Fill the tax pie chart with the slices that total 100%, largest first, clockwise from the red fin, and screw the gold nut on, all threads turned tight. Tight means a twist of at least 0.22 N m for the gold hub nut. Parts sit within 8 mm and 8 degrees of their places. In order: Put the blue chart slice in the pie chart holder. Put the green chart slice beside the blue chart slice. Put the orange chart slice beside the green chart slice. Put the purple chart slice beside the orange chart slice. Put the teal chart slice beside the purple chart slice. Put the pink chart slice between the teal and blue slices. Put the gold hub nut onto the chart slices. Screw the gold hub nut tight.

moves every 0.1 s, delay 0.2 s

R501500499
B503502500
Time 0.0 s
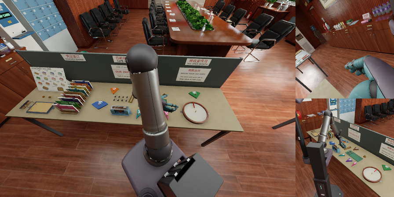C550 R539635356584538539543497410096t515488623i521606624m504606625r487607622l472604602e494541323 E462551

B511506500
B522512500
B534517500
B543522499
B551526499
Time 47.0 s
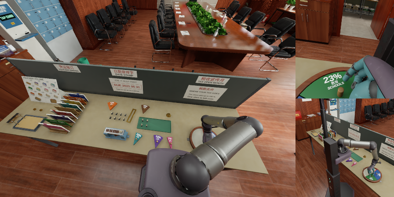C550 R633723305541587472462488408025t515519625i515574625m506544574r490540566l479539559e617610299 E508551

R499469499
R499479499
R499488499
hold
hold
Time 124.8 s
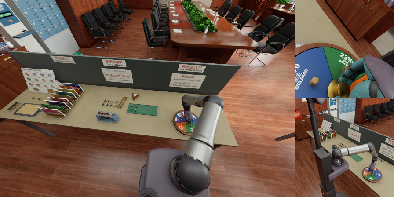C550 R598724364501600500512500401024t516526624i523565625m506564625r490543556l478541551e590612329 E508551

R499500501501566501500e545531459
R500500500501558501500e545528454
R500499500501545501500
R500499500501527501500t501521494i499489497
hold
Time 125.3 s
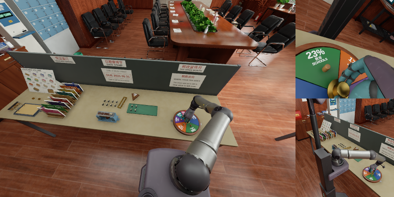C550 R598724365501600500429500430024t517526624i523565625m506564625r490543556l478541551e605623315 E508551

hold
hold
R500500500500501500500
hold
Rt500520494
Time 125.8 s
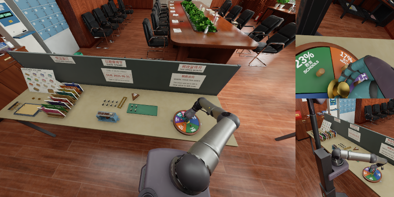C550 R598724365500600500418500443024t517526624i524565625m506564625r490543556l478541551e608624312 E508551

Rt500516495i498491497m500492497
R500500500500498499500t500506499i499496499m500497499
R500500500500495499500t500499500i500501500m500501500
R500499500500489499500t500497500i500503500m500503500
R501499500501482500500t500495500i500504500m500504500
R500498500500465500500t499494500i500507500m500507500r500499502l501498502
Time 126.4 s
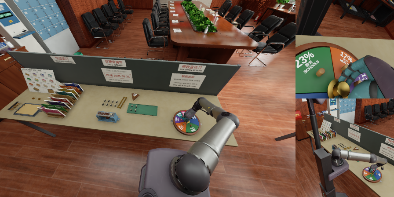C550 R598724365500600500419500441027t517525624i524567626m506566626r490543556l478541551e607624313 E508551

R500497499500448500500t499497500m500507499r500498506l500498505
R499497500500436500500i500503500r500498504l500499504
R499497499500430499500m500501500r500497504l500500503
R499497499499428499500i500499499m500499500r500498504
R499498499499428499500l500500502
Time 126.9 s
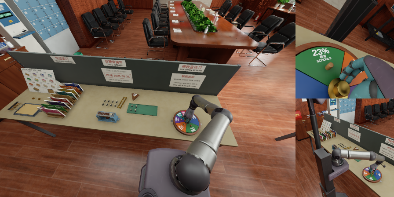C550 R598724365500600501468501405040t516520624i524574626m506575625r490541560l478540555e599621321 E508551

R499498499499428499500i500499500
R499499499499428500500r500501502l500500502
R500499499499428500500
R499499499499428500500l501500502
R499499499500429499500
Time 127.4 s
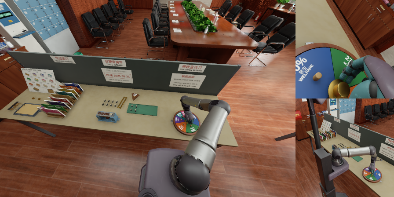C550 R598724365500600500564500423038t515520624i524573625m506574625r490540565l478540558e595608325 E508551

R499499499500429499500r500500501
R499499499500429500500
R499499499500428500500e511474483
R499499498500428500500
R498500497500428500500e529487468
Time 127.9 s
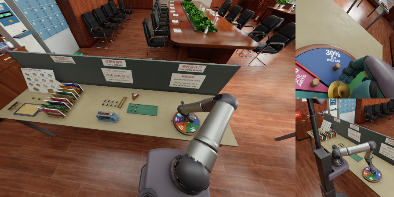C550 R599723366501600500599499514038t515520624i524573625m506574625r490540566l479540559e595594322 E508551

R498500498500429500500
R498500498500429501500e546504448
R499499499500429501500
R500499498500428500500
R503499498501428500500
